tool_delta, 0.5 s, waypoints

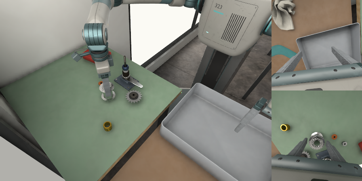R -138 534 491, 0 100 0, -29 0 96, 81. L 359 438 178, 0 100 0, -67 0 74, 128. Base. Camera 1459, 0 75 66, 100 1 0

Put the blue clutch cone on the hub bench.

R499500474500500500469 L500500500500500500500 B500500500
